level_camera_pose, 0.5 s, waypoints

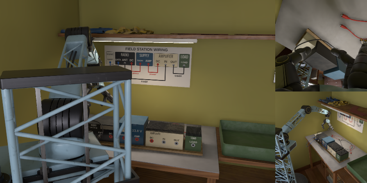R -270 466 1557, 5 97 -25, 89 7 46, 62, tips 0 -44 168, 30 125 157, 0 42 171, -30 125 157. Base. Camera 636, 0 24 97, 100 -1 0
R433617639505597475589507546062t500500500i500500500m500500500r500500500 B500500500

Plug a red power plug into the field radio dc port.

R437615650489596475598505479062
